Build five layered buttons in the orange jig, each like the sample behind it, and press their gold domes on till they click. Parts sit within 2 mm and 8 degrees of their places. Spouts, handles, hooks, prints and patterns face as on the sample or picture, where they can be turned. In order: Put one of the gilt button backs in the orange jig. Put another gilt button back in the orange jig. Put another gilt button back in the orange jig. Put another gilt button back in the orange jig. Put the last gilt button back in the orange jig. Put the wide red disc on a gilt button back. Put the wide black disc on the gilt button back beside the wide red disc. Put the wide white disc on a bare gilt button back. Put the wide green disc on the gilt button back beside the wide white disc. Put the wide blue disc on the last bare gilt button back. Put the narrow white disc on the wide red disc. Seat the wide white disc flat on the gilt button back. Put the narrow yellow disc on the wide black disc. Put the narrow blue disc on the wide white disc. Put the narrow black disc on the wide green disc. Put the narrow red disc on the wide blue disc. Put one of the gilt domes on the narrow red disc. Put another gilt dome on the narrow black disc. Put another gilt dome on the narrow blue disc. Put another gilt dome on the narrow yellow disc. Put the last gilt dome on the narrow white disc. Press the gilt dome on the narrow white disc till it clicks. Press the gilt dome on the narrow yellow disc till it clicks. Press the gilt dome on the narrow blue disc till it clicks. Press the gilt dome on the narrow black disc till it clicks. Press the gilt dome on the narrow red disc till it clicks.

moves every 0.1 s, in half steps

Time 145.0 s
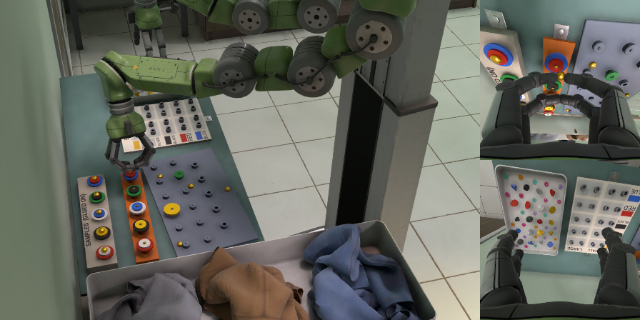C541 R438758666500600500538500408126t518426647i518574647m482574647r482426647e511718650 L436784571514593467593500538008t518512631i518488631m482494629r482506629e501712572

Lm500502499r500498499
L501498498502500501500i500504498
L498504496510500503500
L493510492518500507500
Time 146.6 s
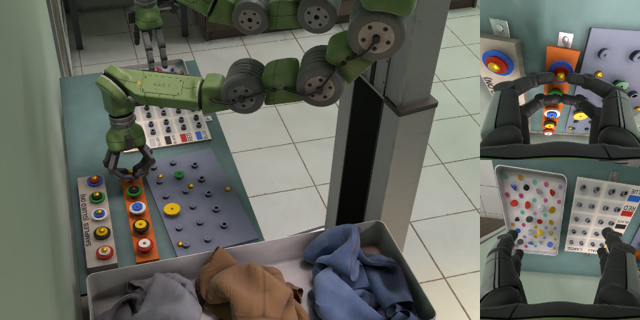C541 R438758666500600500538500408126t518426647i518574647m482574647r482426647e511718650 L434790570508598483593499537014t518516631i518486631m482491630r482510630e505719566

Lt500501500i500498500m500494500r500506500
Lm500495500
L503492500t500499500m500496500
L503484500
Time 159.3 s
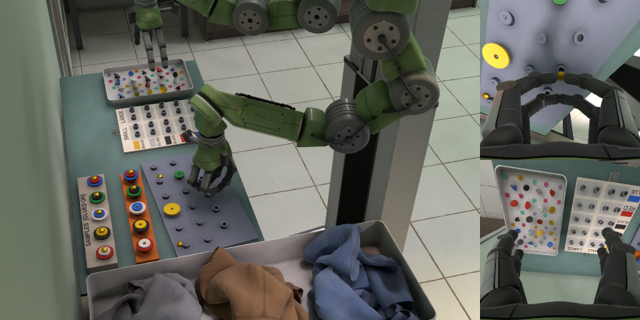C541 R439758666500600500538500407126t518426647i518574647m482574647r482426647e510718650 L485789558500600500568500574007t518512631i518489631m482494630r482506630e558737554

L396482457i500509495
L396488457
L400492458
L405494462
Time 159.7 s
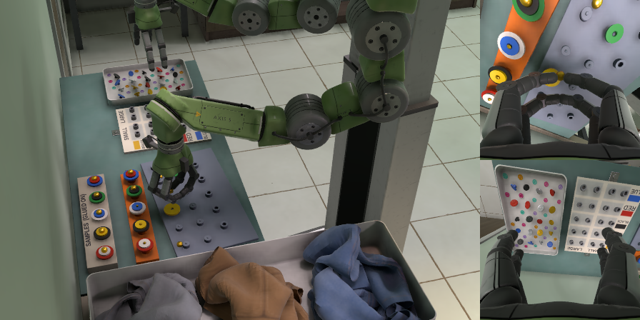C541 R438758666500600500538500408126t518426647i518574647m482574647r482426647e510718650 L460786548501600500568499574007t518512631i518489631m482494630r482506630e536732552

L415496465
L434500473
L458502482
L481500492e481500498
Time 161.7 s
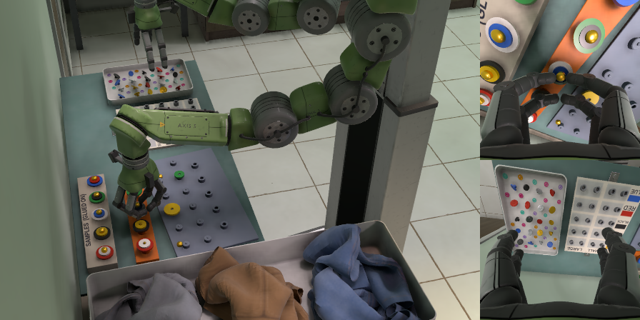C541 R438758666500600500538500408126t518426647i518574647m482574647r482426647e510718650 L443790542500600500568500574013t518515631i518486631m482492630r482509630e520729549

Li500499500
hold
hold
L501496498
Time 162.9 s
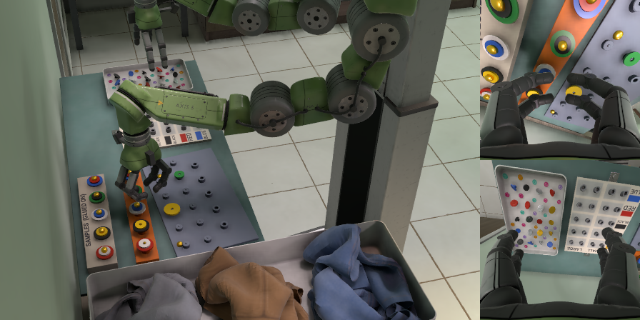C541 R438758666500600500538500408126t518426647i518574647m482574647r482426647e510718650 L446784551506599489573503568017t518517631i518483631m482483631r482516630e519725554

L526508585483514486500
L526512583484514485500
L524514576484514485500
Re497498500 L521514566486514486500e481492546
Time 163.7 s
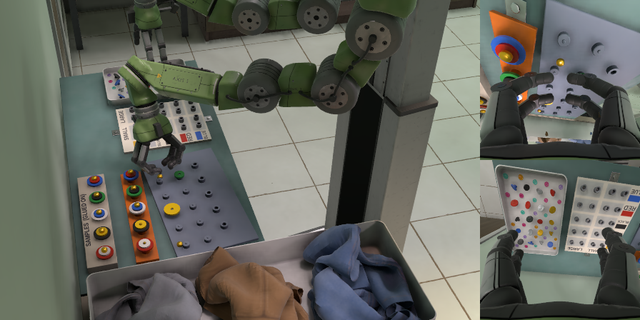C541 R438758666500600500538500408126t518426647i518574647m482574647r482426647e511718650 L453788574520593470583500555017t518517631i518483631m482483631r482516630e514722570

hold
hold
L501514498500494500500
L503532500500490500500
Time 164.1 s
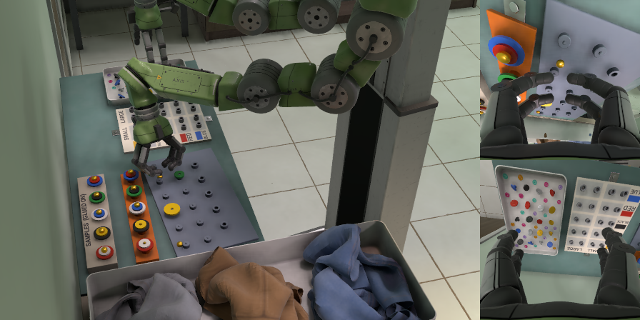C541 R439758666500600500538500408126t518426647i518574647m482574647r482426647e511718650 L453790574521593471582500558017t518517631i518483631m482483631r482516630e514722570

L502534501500492500500
L503528500
L501518498
L504512498
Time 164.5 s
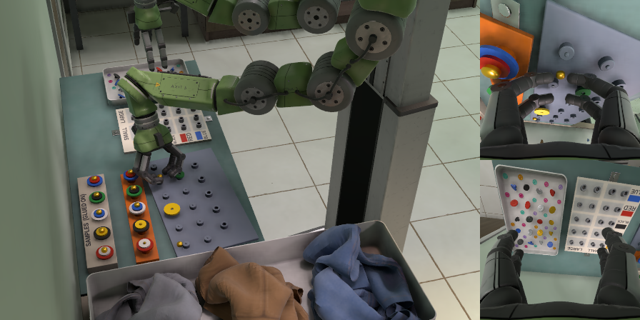C541 R438758666500600500538500408126t518426647i518574647m482574647r482426647e511718650 L453796574522593471580500559017t518517631i518483631m482483631r482516630e513723571

hold
hold
hold
Lt500495500i500505500m500505500r500495500
hold
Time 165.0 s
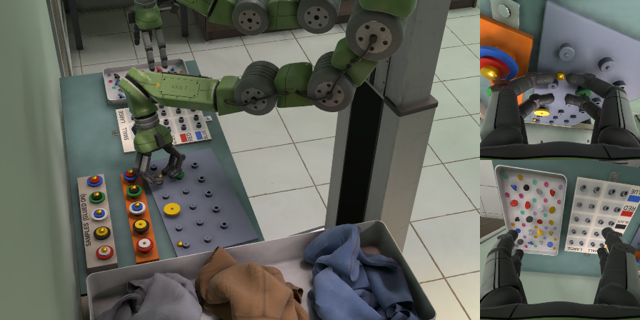C541 R438758666500600500538500408126t518426647i518574647m482574647r482426647e511718650 L453796574521593471580500560013t518514631i518485631m482485631r482514630e513723571

Li500505500m500505500r500495500
Lt500497500i500505500m500505500r500495500
Lt500502500i500500499m500505500r500495500
Lm500505500r500495500
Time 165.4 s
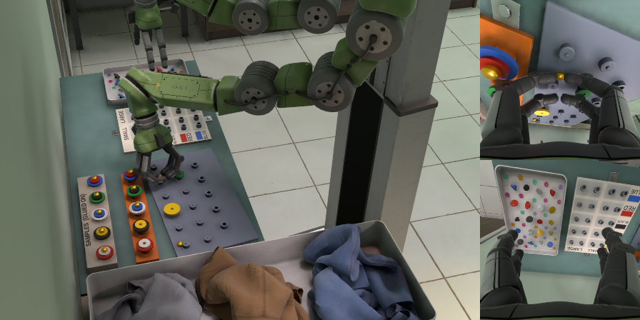C541 R438758666500600500538500408126t518426647i518574647m482574647r482426647e511718650 L453796574521593471580500560010t518513631i518487631m482491631r482508631e513723571

Li500499500m500505500r500495500
L501500498t500498500i500503499m500502499r500499499
Lt500496499i500507498m500504497r500496497
hold
L503496500
L503492500
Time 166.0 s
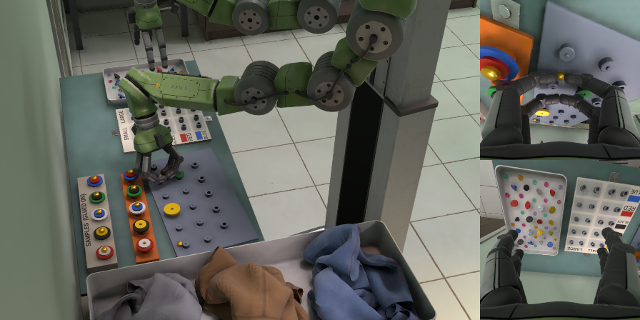C541 R438758666500600500538500408126t518426647i518574647m482574647r482426647e511718650 L453796574521593471580500559008t518513630i518488631m482494630r482506630e513723571

L501484498t500495498i500506497m500504498r500496498
L503474497t500496499i500504498m500503499r500498499
L503470487
L499468469t500497498i500505498
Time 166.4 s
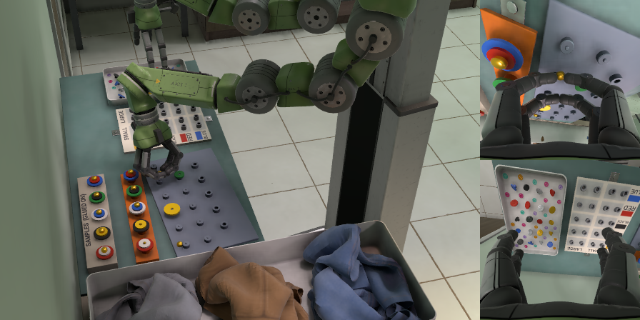C541 R438758666500600500538500408126t518426647i518574647m482574647r482426647e511718650 L453792573521593471580500559008t518512631i518488631m482494630r482506630e513722570

L495470442
L491472418e498502465
L488476406e496504461
Re497500500 L488480400e494506459
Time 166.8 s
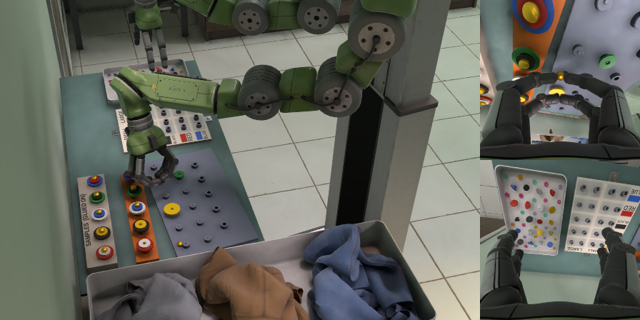C541 R438758666500600500538500408126t518426647i518574647m482574647r482426647e511718650 L451786558521593472580500560008t518512631i518488631m482494630r482507630e513722563

L489486402
L489490402
L490492404
L490496410
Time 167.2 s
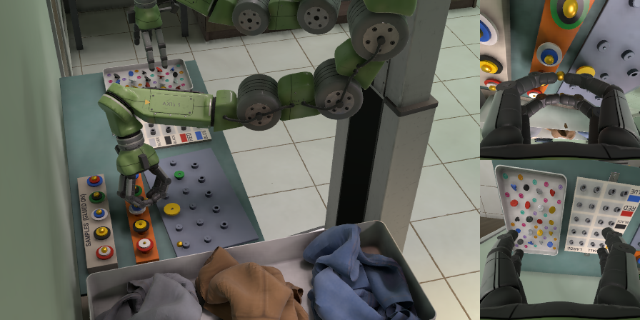C541 R438758666500600500538500408126t518426647i518574647m482574647r482426647e511718650 L448784538522593472580500560008t518512631i518488631m482494630r482507630e512722555

L492498427i500505497m500503498r500497498
L495500445
L498500468
Lr500497499
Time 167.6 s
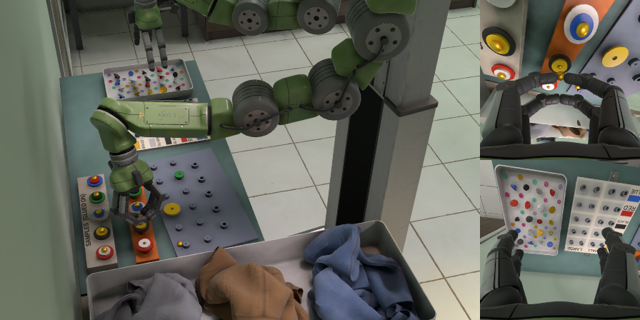C541 R438758666500600500538500408126t518426647i518574647m482574647r482426647e511718650 L446784526522593472580500560008t518512631i518488631m482494630r482506630e510722549

hold
hold
hold
L504506498508500506500
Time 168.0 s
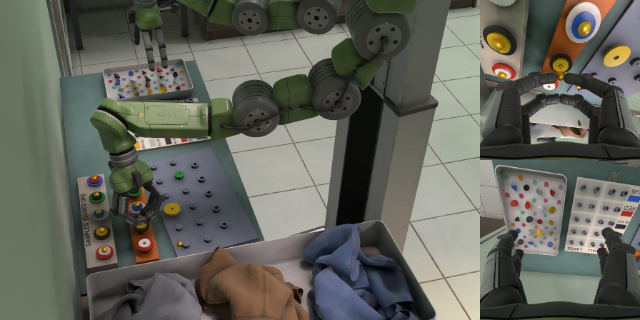C541 R438758666500600500538500408126t518426647i518574647m482574647r482426647e511718650 L446784526521593471580500560008t518512631i518489631m482494630r482506630e510722549

L505512497515500510500
L507516495520500511500
L503514497518500512500
L504514498512500507500
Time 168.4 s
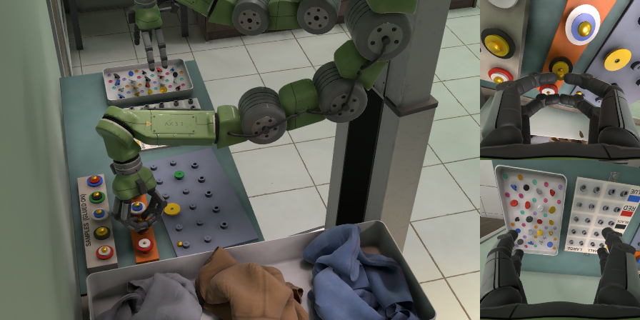C541 R439758666500600500538500408126t518426647i518574647m482574647r482426647e511718650 L446787526514597483580499559008t518512631i518489631m482494630r482506630e514725546

L503510500
L501506498
L500506500i500503499m500502499r500498499
L503504500t500499500i500501500m500501500r500499500
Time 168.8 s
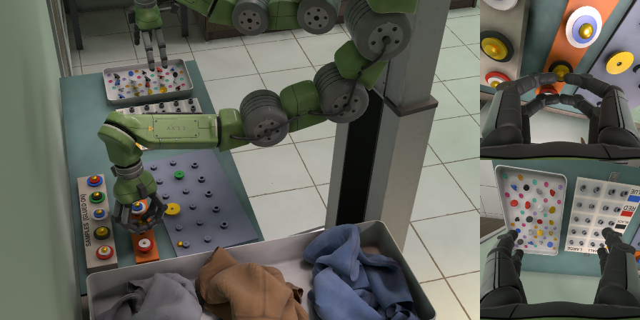C541 R438758666500600500538500408126t518426647i518574647m482574647r482426647e511718650 L446789526513598485580498559008t518512631i518489631m482494630r482506630e514726546

Lt500501500i500499500m500499500r500501500
Lt500502500i500498500m500499500
Lt500503500i500498500m500498499r500502499
Lt500503500i500497500m500497499r500503499
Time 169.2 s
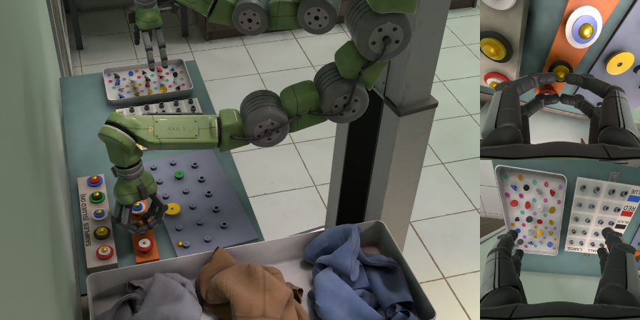C541 R438758666500600500538500408126t518426647i518574647m482574647r482426647e510718650 L446790526513598485580498559011t518514631i518487631m482492630r482508630e514726546

L503500500t500503500i500496500m500496500r500504500
Lt500501500i500498500m500494501r500506501
Lm500495501r500505501
Lt500499500
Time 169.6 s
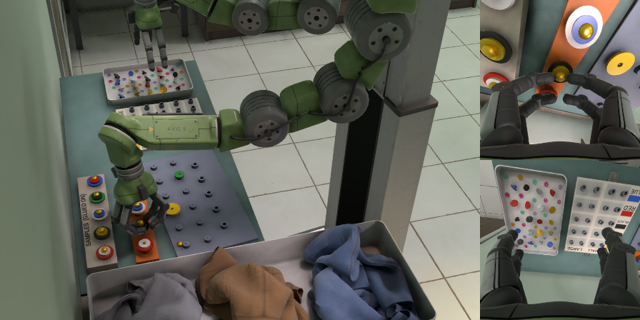C541 R438758666500600500538500408126t518426647i518574647m482574647r482426647e511718650 L446790526513598485580498559016t518516631i518484631m482487631r482513630e515726546

Lm500498500
L501492498r500501500
L503484500
L503472500
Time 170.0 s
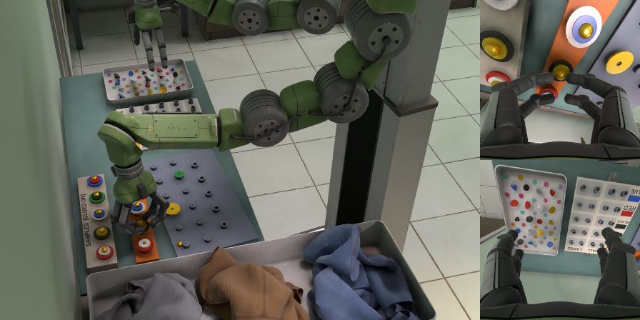C541 R438758666500600500538500408126t518426647i518574647m482574647r482426647e511718650 L446789526513598485580498559015t518515631i518484631m482485631r482515631e515726546

L504468501500498503500
L511474496501486506500
L521486493502474507500
L529496490504468508500
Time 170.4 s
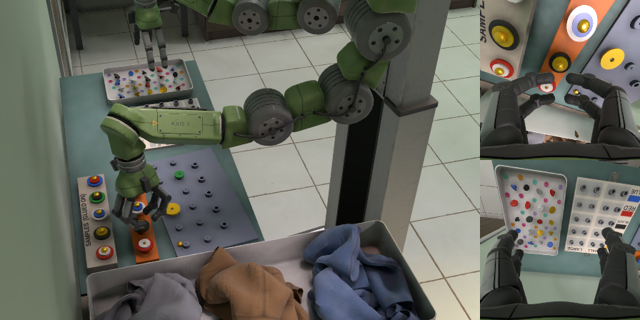C541 R438758666500600500538500408126t518426647i518574647m482574647r482426647e511718650 L448784525511598486575501566015t518515631i518484631m482485631r482515631e517725546

Re497498500 L533504488502468510500e533522494
L537512486502468510500
L536514488504468508500
L536516488504466508500
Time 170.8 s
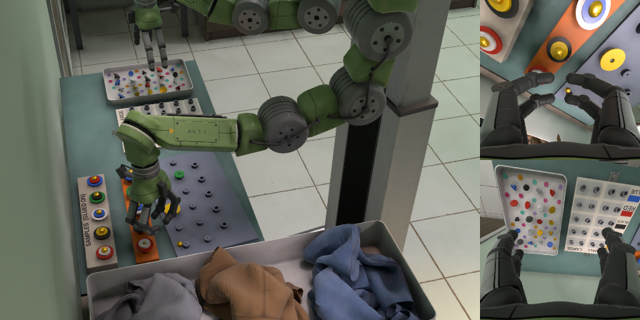C541 R439758666500600500538500408126t518426647i518574647m482574647r482426647e511718650 L454786523507599491557503582015t518515631i518484631m482485631r482515631e525729544

L533516488504466508500
L532516489505468507500
L529516490505468507500
L522512492503472505500
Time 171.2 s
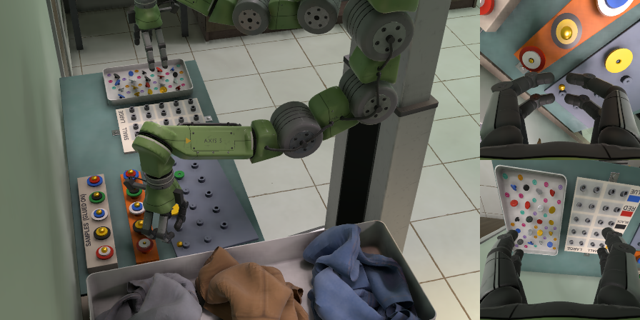C541 R439758666500600500538500408126t518426647i518574647m482574647r482426647e511718650 L460789521504600495539503592015t518515631i518484631m482485631r482515631e533732544

L515508494503478503500
L507502498502488501500
hold
hold
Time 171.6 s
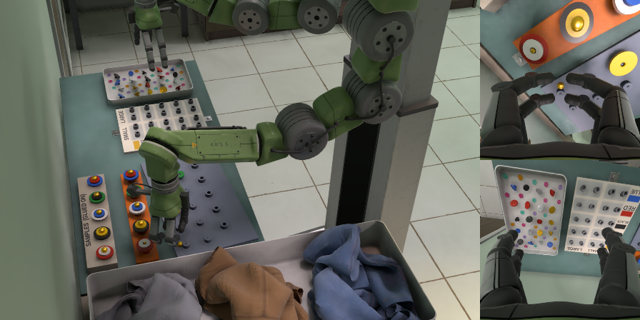C541 R438758666500600500538500408126t518426647i518574647m482574647r482426647e511718650 L462790520503600497526502597015t518515631i518484631m482485631r482515631e534733544

hold
L503516500505500504500t500502500i500499500m500498500r500502500
L503532500508500506500
L503536500t500501500
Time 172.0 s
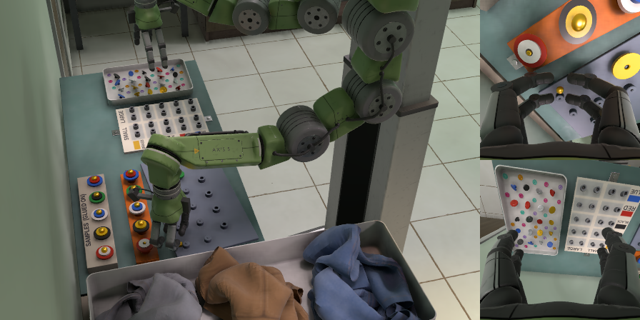C541 R438758666500600500538500408126t518426647i518574647m482574647r482426647e511718650 L462794520501600499526500597017t518517631i518484631m482484631r482517631e535734543

L502526501
L502518501
L502512501
hold
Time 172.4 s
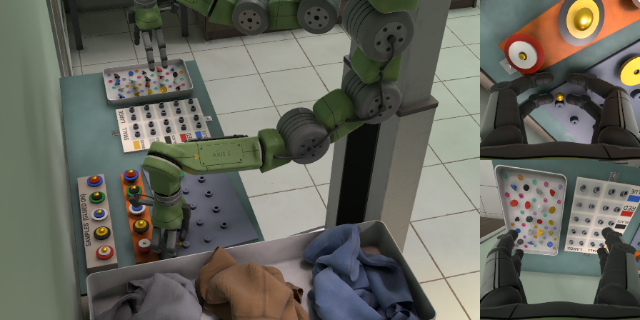C541 R439758666500600500538500408126t518426647i518574647m482574647r482426647e511718650 L462798521500600500526500597018t518517631i518483631m482483630r482517630e536736543

L503502500
Lt500497500i500503500m500503500r500497500
Lt500494500i500505500m500505500r500495500
Li500505500
Lt500496500i500505500m500505500r500495500
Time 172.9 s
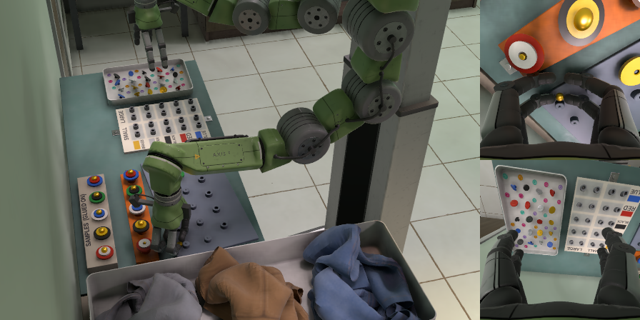C541 R439758666500600500538500408126t518426647i518574647m482574647r482426647e510718650 L462798521500600500526500597009t518512631i518487631m482486630r482514630e536736543

Lt500497500i500505500m500505500r500495500
Lt500497500i500505500m500499500r500501500
Lt500497500i500505500m500499500r500501500
Lt500496500i500504500
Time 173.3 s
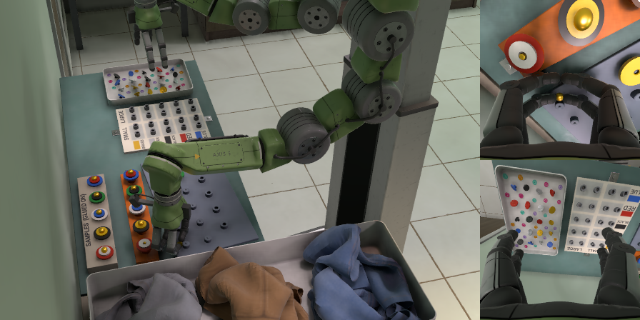C541 R439758666500600500538500408126t518426647i518574647m482574647r482426647e510718650 L462798521500600500526500597000t518508631i518493631m482487630r482513630e536736543

Lt500496500
Lt500500499i500502498m500502500r500498500
L503500500t500500498i500504497m500503499r500497499
L503496500t500499498i500505497m500504499r500496499
L503488500
L501478498
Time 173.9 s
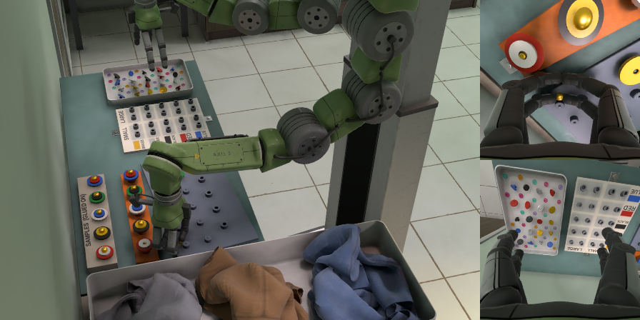C541 R438758666500600500538500408126t518426647i518574647m482574647r482426647e510718650 L462797521501600500526500597000t518508630i518495630m482488630r482512630e536735543

L500472500500502503500
L497470500500512500500
L491466498500524500500
L475462496500532500500
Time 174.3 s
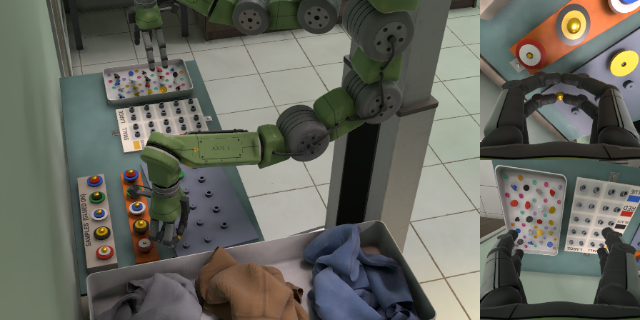C541 R439758666500600500538500408126t518426647i518574647m482574647r482426647e511718650 L461791520500600500534500594000t518508630i518495630m482488630r482512630e535733543

L464464494500532500500
L454470494500532500500i500503498
L451480494500532500500
L451490494500532500500t500499499
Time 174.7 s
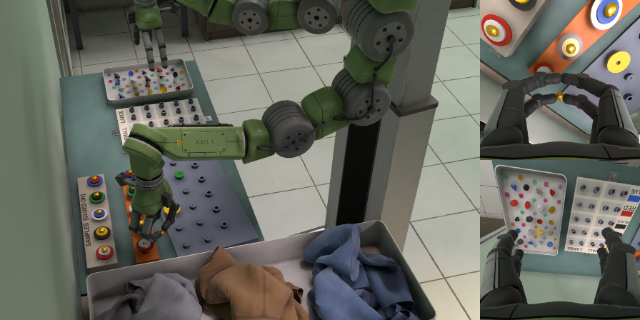C541 R438758666500600500538500408126t518426647i518574647m482574647r482426647e511718650 L452785519500600500555500584000t518508630i518495630m482488630r482512630e526729541

L457498493500530500500
L468502495499526502500
L480504497500520503500
L490504500500512503500
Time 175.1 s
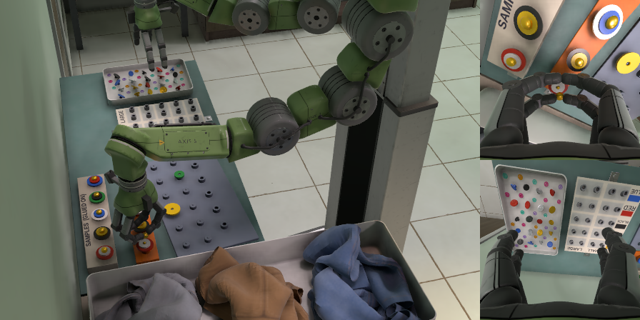C541 R438758666500600500538500408126t518426647i518574647m482574647r482426647e511718650 L444786518500600500570500572000t518508630i518495630m482488630r482512630e519726539

hold
Li500502498
L503498500
L503500500i500502499
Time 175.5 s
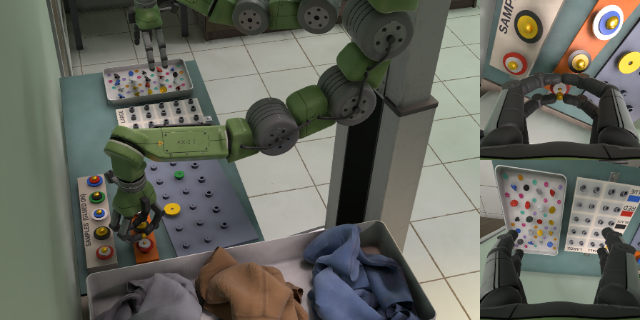C541 R439758666500600500538500408126t518426647i518574647m482574647r482426647e511718650 L444786518500600500571500570000t518508630i518495630m482488630r482512630e518726539

L503510500501498496500
L504518498499500492500
Re497498500 L504518498501500493500e484502497
L503512500
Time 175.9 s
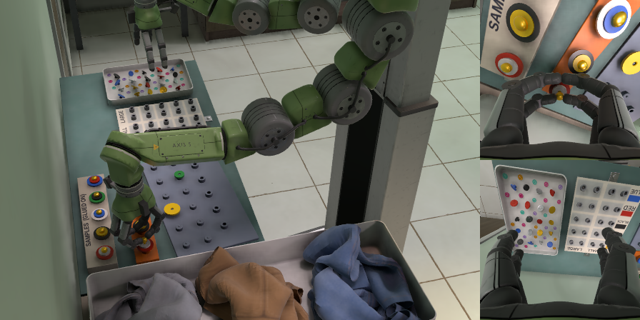C541 R438758666500600500538500408126t518426647i518574647m482574647r482426647e511718650 L444790518504600500571497571000t518508630i518495630m482488630r482512630e516726539

L503508500
L503504500
L503502500t500501500i500499499m500502499r500498499
Lt500505500i500493500m500499499r500501499
